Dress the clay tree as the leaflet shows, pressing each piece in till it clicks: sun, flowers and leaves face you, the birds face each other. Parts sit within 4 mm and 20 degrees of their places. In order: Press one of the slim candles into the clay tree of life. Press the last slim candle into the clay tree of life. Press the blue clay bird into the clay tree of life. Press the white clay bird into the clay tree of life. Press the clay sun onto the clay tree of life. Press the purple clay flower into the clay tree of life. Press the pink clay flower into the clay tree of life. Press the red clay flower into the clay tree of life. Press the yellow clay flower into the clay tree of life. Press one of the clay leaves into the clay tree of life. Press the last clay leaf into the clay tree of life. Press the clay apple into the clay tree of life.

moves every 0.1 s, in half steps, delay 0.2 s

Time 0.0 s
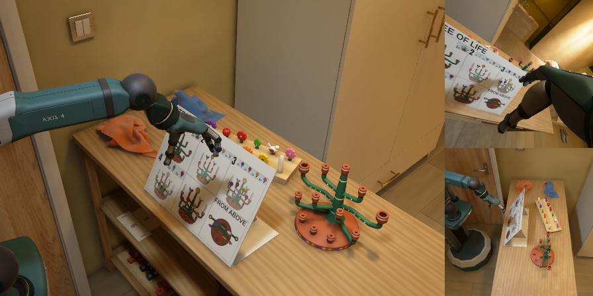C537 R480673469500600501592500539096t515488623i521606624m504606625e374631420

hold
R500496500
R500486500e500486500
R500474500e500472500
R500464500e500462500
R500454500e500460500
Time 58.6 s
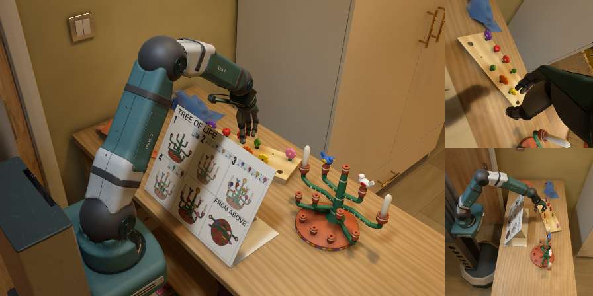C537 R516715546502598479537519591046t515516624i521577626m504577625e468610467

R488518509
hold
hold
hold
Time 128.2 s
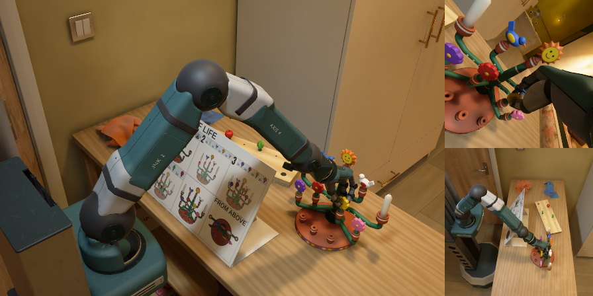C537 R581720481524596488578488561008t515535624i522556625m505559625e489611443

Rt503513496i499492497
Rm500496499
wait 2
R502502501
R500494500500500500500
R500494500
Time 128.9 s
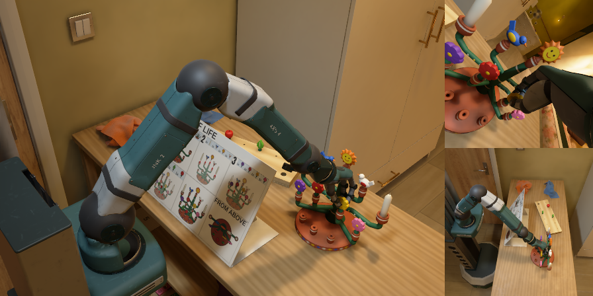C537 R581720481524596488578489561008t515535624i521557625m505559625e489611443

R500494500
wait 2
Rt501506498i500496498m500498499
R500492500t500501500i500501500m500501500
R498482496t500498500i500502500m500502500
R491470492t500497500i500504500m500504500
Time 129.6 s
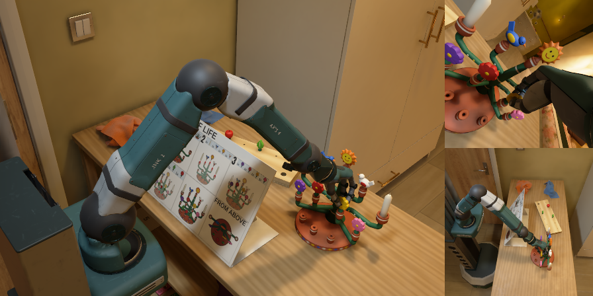C537 R581719481524596488578488561009t515534624i521557625m505559625e488610443

R480458490501500503500t500490500i500512500m500510500
R470448496500500504500t500491500i500512500
R453442511501498505500i500508500
R437446530501494505500i500502500
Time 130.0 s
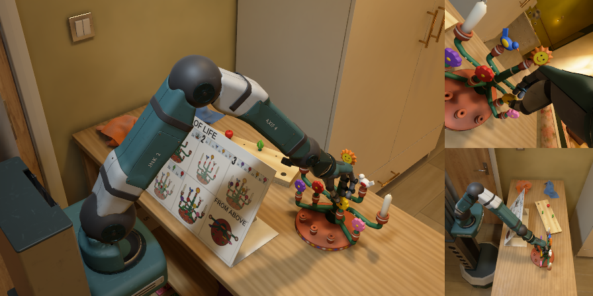C537 R577710480523596488578489561027t515526624i521568625m505568625e482605440

R431464552500490507500
R429482567501488510500i500499500
R434498574501488510500
R435506580501486510500
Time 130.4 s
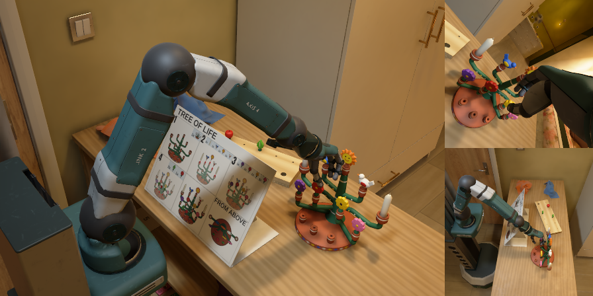C537 R563702490519598490575492566031t515524624i521570625m505570626e471600440

R437510581501486510500
R437514584503488511500
R439518585503490511500m499500500
R441520586501490510500
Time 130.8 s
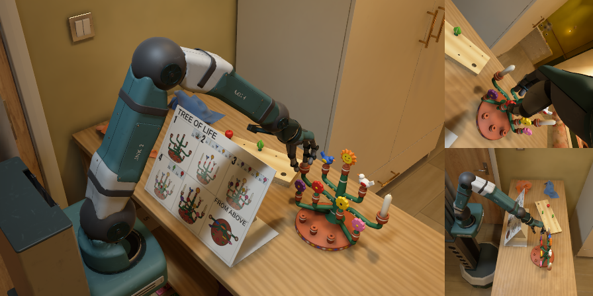C537 R549704506513599493568496573031t515524624i521570625m505570626e469600444

R442520587501490510500
R442522587501490510500
R443522585501492510500
R443524585500492512500
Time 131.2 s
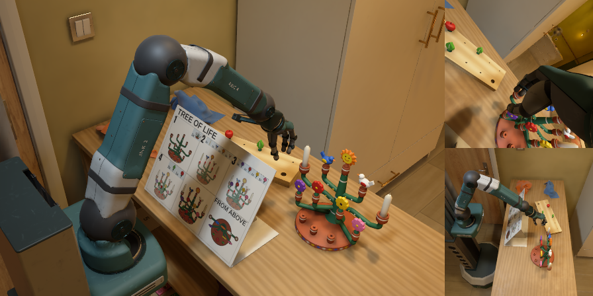C537 R539708522507600494563500577031t515524624i521570625m504570625e469603452

R443526585501492510500
R445528586501492510500
R446528584501494510500
R447530583500494507500
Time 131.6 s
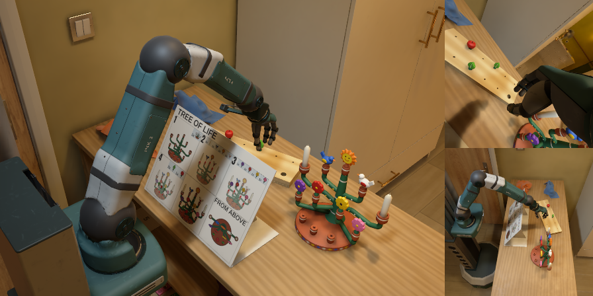C537 R526714542499600494558506582031t515524624i521570625m504570625e470608463

R447532583500494507500
R448536578500494507500
R454538568501494505500
R462536554
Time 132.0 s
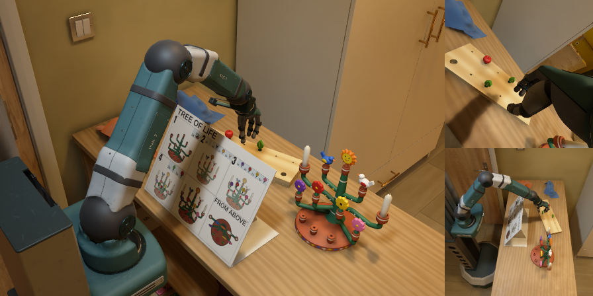C537 R517720557494600493554509584031t515524624i521570625m504570625e470616474

R474532538502496501500
R482526526
R490516513
R496506502500500500500
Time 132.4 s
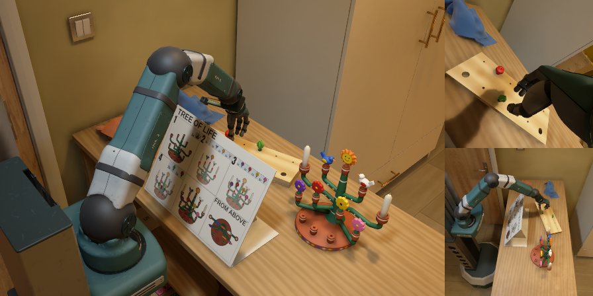C537 R510727568492599493551510586031t515524624i521570625m504570625e469623481

R498500499
hold
hold
hold
hold
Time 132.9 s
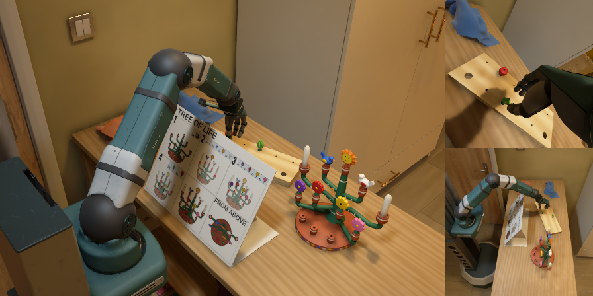C537 R509729569491599493550510586031t515524624i521570625m504570625e469623482

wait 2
R501530505t500504500i500496500m500495500
R502560508t500512500i500489500m500488500
R502564508i500489500
R501546503t500509498i499494499m501497499
R499526497t500502500i500497500m500497500
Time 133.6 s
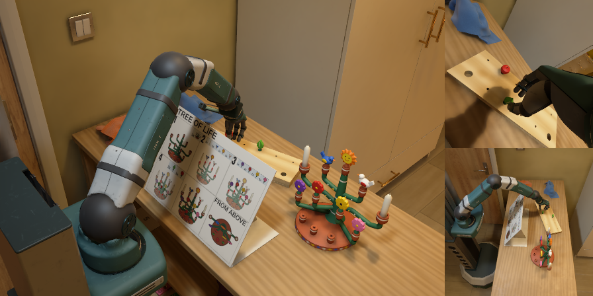C537 R509738570491599493550511586013t515533624i521561625m504560626e471629485

R501514498t501507497i500494498m500496498
Rt502519493i499486495m500491497
R500502500t504530486i499480491m501489495
Rt503527488i499482492m501491496
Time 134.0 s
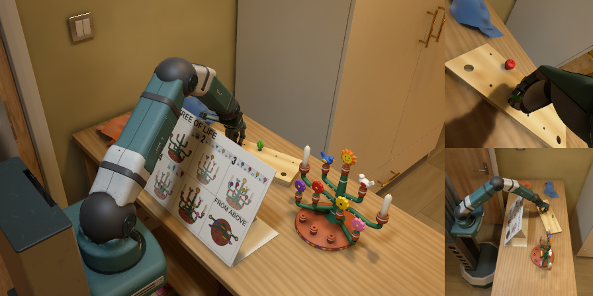C537 R509742570491599493550510586006t516536623i521557625m504558625e472631487

Rt502525489i496484493
R497500501498490496500t502523490i494489495
R497502501495480490500t503519493i497490496m500493497
R497502501494476487500t503515495i499491497m500494498
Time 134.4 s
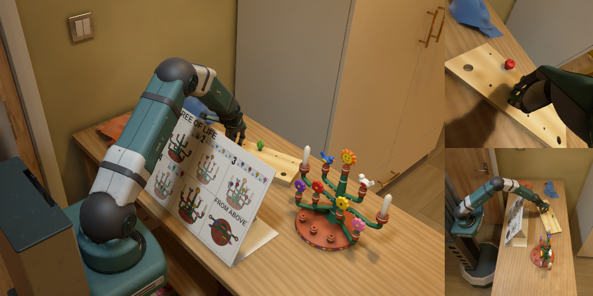C537 R509742570493599492548510587005t515537623i521556624m505557625e472631487

R497502501495478490500t503513495i499492497m500495498
R498502499497486493500t502511496i499493497m500496498
Rt501509497i500494498
Rm500497499
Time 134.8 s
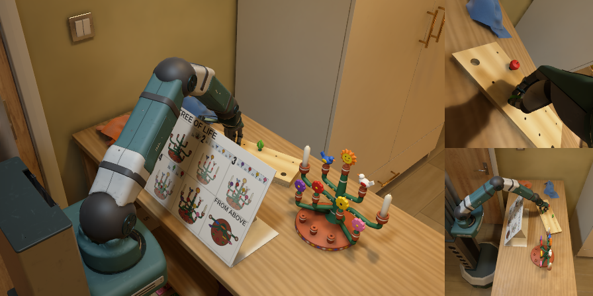C537 R509742570502599488536510593005t516537623i521557625m504557625e471631487

Rt501512496i499492497m500496498
R503498499
R501486498i499492497
R501466498t502511496
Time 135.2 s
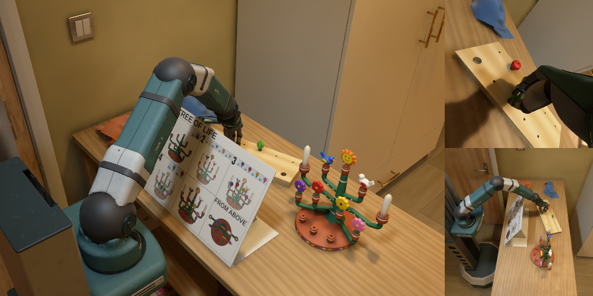C537 R509742570502599488535510593006t515537623i521557625m504557625e471631487

R505446491500500500500
R511438478499504502500
R524452456500518507500t501511497i500493498m500497499
R534470436502534513500
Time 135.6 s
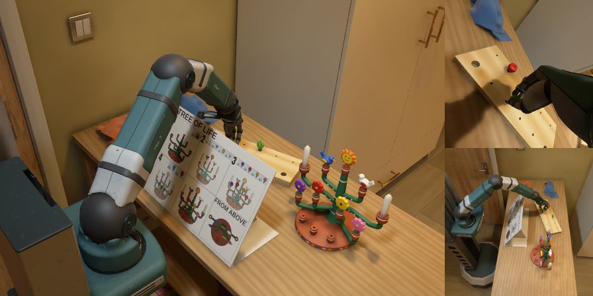C537 R510734569502599488536510593006t516537623i521557625m504557625e470625483

R536484437505544519500t501510497
R532490444504550524500
R527492451503552525500
R528494454502554524500
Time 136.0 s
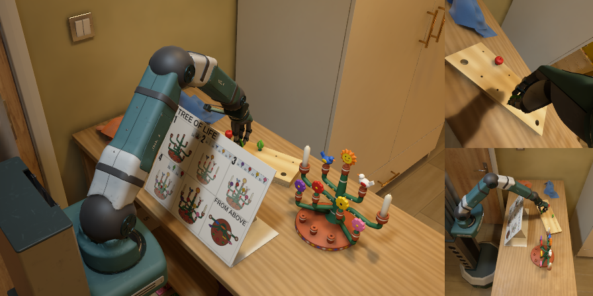C537 R515728557489599492558513581006t516537624i521557625m504557625e472618475

R527494456502554524500
R525496459499554525500
R524496461499552525500
R523494462498552522500
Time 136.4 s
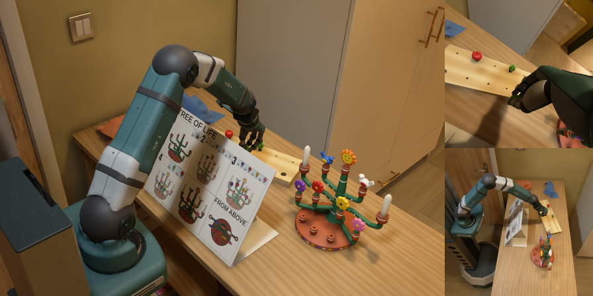C537 R520726547467594504583527548006t516537624i521557625m504557625e474616471

R521494461497554524500
R520496463495554523500
R520498463494554522500
R519498465494554522500
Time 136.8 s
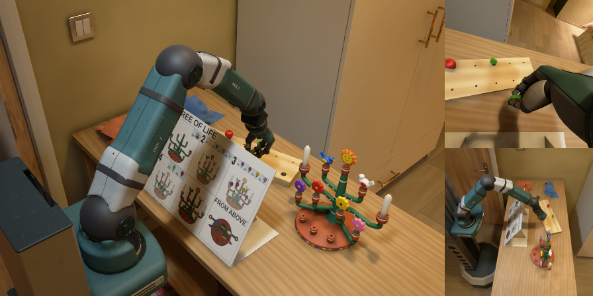C537 R523725540456588517590541517006t516537624i521557625m504557625e476615468

R519496465492554521500
R517496464490554520500
R516496465489554519500
R515496467490554517500
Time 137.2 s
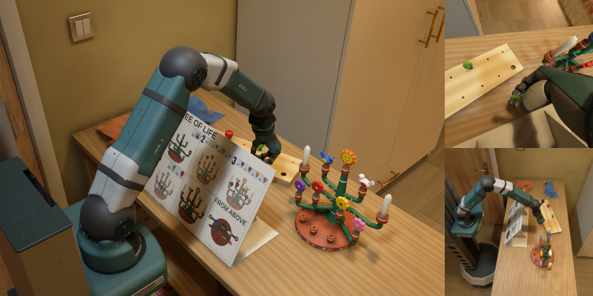C537 R527724534453582531581555479006t516537624i521557625m504557625e479615466

R515496467488554516500
R515494467485554517500
R517494468484554514500
R514494469483554513500
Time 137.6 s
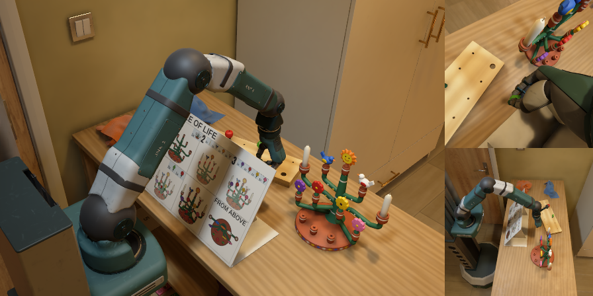C537 R530723527458580543557560445006t516537624i521557625m504557625e481616465

R514494469481554512500
R514494469481554512500
R514496469480554509500
R515494467480554506500
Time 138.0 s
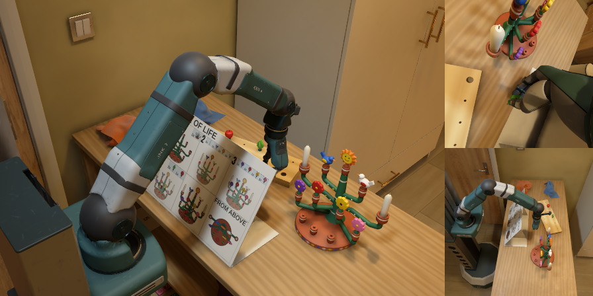C537 R534722520469582548523555420006t516537624i521557625m504557625e484618464

R515494467478554505500
R517494468478554505500
R520494468476554504500
R521494466476554502500
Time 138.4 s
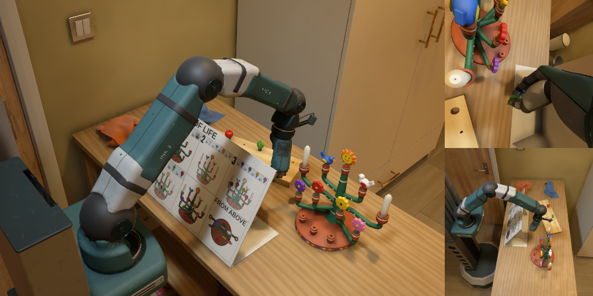C537 R538721512484588545486543411006t516537624i521557625m504557625e488620464

R523494462477554500500
R525496459477552500500
R531500453478550498500
R540504450480548497500
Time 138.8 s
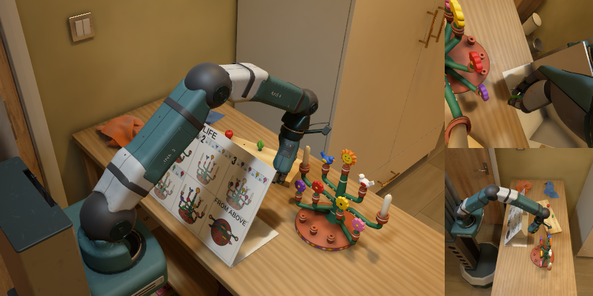C537 R544720502501596530446525420006t516537624i521557625m504557625e492624463

R548516448488534500500
R551528451496522500500t500509497i499492497
R541536471
R526536492500504500500
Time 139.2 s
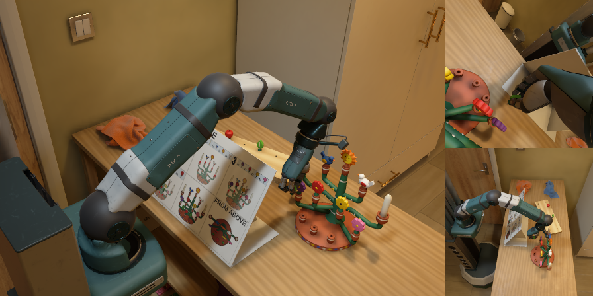C537 R553722492507598520427519434006t516537624i521557625m504557625e500630460

R513530506
R507522507
R504512505
R501504503501500498500
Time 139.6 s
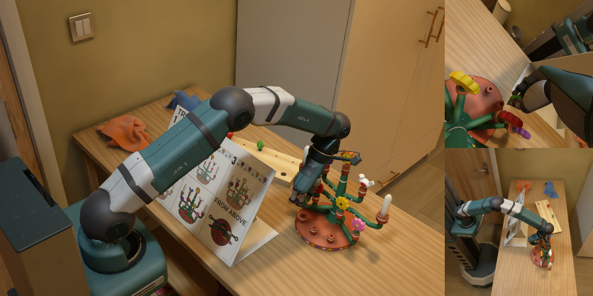C537 R559729490508598519425518437006t515537624i521557625m504557625e504636460

hold
hold
R503504495
R504510490500502500500
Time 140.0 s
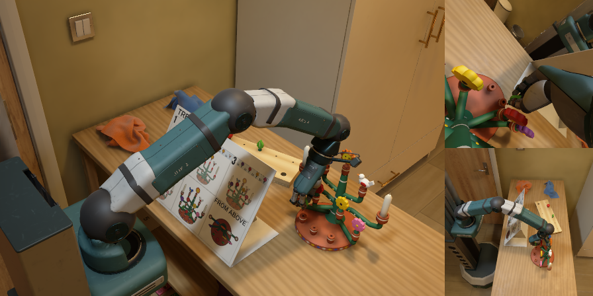C537 R559730490509598519425519437006t515537624i521557625m504557625e504636460

R502512492
R499512497
R500514500
R500518500
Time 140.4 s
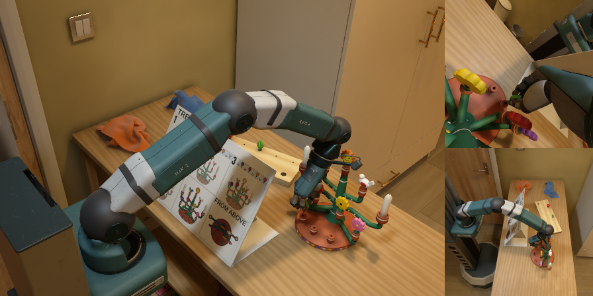C537 R559732489509598519424519438006t515537624i521557625m504557625e504637460

R499514502505498491500
R499508506512494484500
R499502506515492479500
R499504506515490479500
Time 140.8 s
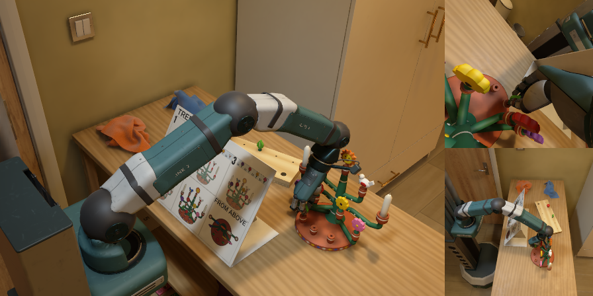C537 R559735490514596524427526437006t515536624i521557625m504557625e503634459

R500506504516486482500
R501506503516482482500
R502504501510488487500
hold
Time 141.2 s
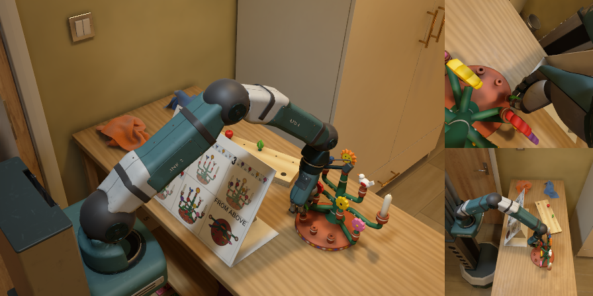C537 R559736491524590536438543434007t515534624i521556624m504557625e498626457

hold
R502506501
R502510501
R503512499t501513496i500495498
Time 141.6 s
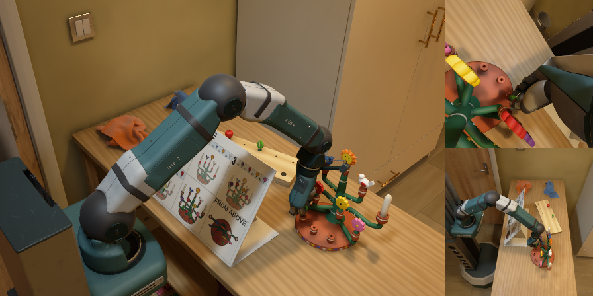C537 R559737491525589538440545434007t515534624i521556624m504557625e498625457

R503512499
Rt501512496m501497499
hold
hold
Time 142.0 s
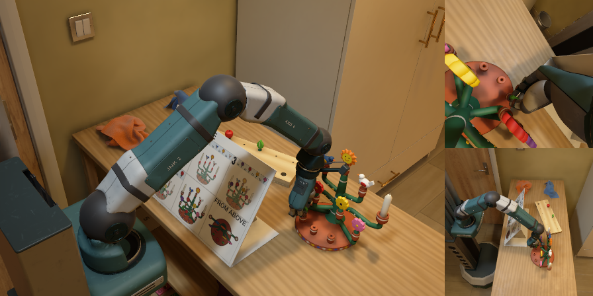C537 R559738491525589538440545434007t515534624i521555624m504557624e498626457

R502500501
R502492501
hold
R500494500
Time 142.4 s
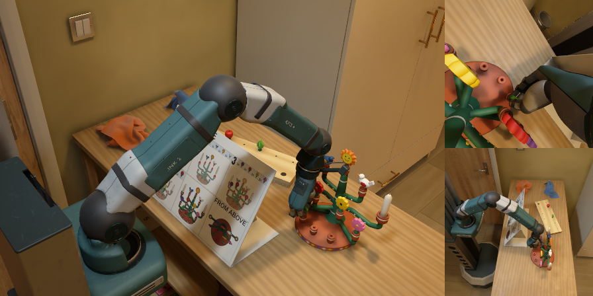C537 R559738491525589538440545434007t516534624i521556624m504557625e498626457

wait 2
Rt500506498i500497499m500498499
R498492499t500499500i500499500m500499500
R496480500t500498500i500502500m500502500
R490466501501498498500t499496500i500504500m500504500
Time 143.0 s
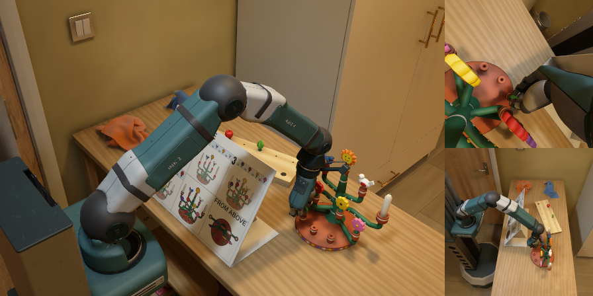C537 R559737491525589538440545434008t516535624i521557625m504558625e498625457

R484452507500494500500t499490500i500511500m500512500
R481438516502486501500m500510500
R479432531507468497500t500494500
R478432540510452495500t500498500
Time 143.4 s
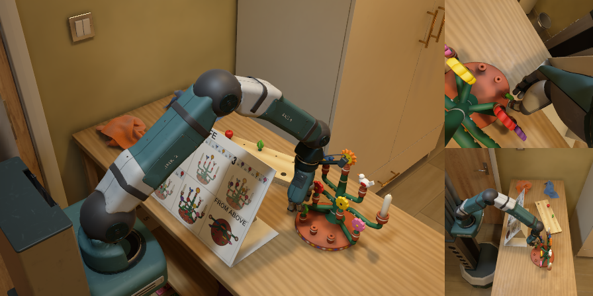C537 R557729492524589539442546432023t515527624i521565625m504566625e493619455

R481440542512444496500
R485450544510442495500
R489458545511442493500
R489462545511442490500
